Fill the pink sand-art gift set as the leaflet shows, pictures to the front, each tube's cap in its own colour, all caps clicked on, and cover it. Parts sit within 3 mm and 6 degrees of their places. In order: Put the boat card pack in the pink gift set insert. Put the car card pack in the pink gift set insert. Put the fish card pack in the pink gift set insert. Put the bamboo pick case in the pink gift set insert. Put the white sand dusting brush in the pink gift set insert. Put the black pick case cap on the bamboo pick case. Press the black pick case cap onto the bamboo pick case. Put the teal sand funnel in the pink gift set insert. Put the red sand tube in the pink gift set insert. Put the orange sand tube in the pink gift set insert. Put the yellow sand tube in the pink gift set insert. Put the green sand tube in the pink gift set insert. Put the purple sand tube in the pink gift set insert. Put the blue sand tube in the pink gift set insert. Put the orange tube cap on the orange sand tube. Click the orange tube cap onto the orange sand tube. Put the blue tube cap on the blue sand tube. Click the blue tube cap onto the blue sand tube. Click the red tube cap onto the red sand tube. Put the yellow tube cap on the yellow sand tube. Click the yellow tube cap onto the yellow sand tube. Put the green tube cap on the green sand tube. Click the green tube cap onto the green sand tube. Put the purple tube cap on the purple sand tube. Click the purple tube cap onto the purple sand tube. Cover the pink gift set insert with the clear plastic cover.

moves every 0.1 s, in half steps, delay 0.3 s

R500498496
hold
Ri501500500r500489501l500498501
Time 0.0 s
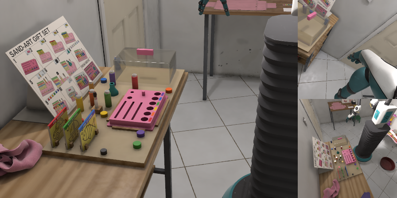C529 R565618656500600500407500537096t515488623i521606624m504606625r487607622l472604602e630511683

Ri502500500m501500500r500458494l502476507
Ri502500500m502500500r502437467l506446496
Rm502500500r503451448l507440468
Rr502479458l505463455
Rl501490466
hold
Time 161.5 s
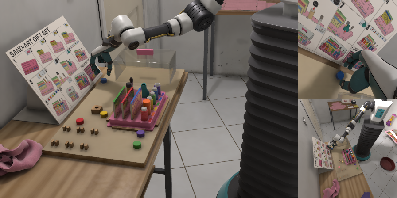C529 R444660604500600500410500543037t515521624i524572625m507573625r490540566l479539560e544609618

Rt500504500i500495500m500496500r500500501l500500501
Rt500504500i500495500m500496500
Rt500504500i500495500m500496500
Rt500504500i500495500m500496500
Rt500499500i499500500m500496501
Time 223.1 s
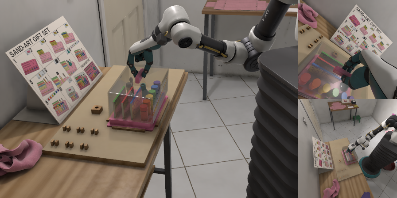C529 R484632539490599505405489529010t515533624i524558626m506558626r490543556l478542550e581624549

R502502506494500502500
R500502504
R496500502
R492498500498500500500
R490498498
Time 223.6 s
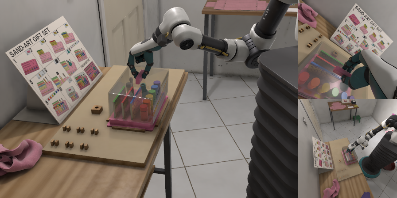C529 R484634541489599503405488529010t515533624i524558626m506558626r490543556l478542550e583622553

R490500498498500498500
R490502498498500494500
R492502500498500492500
R494506500498500492500
R496506500498500494500
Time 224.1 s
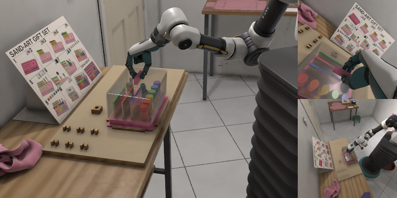C529 R482635541489599501405489529010t515533624i524558626m506558626r490543556l478542550e581621555

R498508498500500496500
R500508498
R502508496500500498500
R502506498
R502506498
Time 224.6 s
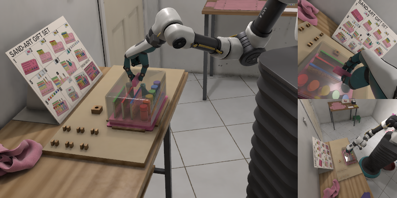C529 R481637542495600500405495529010t515533624i524558626m506558626r490543556l478542550e578621554

R500504498
hold
hold
hold
hold
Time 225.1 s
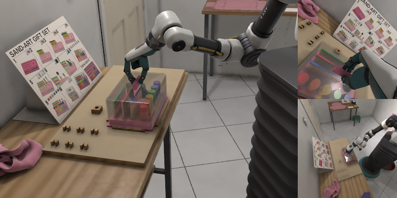C529 R481639541496600499404496529010t515533624i524557626m506558626r490543556l478542550e579622553

hold
R500498498
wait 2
R500500498t501506499i500496499m500497499
Rt500501500i500500501m500499500
Rt500498500i500502500m500502500
R500496498t500500499i499500500m500501500
R500482498t500498499i500502499m500502499
R500462498t500496500i500504500m500504500
R500432498t500484500i500517499m500515500r500498504l500498504
R502412496t500488500i500515499l500499503
R502420496t500493500r500498507l501498505
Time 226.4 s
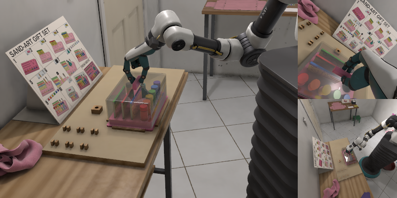C529 R480638542496600500404496529014t515530624i524559626m506560625r490543556l478542550e578621553

R500442496r500500504l500499502
R500468498r500500504l500500502
Rr500500502l500500502
Ri500499500r500500502
Rr500500502
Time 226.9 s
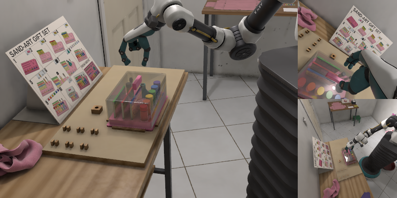C529 R481621541496600500404496529042t514518624i524575625m506575626r490541563l478540556e571617558

Rl501500502
R500498496r500499501
hold
hold
Rl500499501
hold
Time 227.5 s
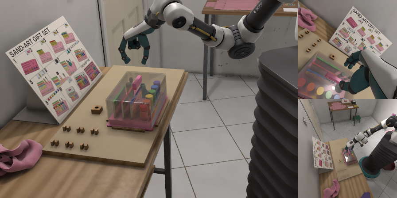C529 R481621542496600499404496529041t514518624i524574625m506575626r490541566l479540559e570616558

hold
hold
hold
hold
hold
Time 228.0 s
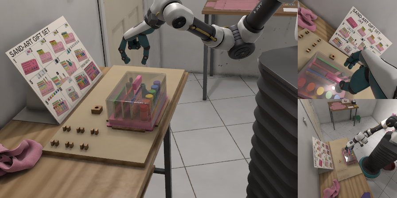C529 R481621542496600499404496529041t514518624i524574625m506575626r490540566l479539560e570616558

hold
hold
hold
hold
hold
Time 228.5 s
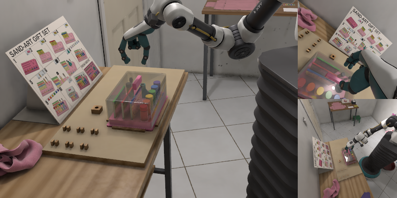C529 R481621541496600499404496529041t514518624i524574625m506575626r490540566l479539560e570616558

done
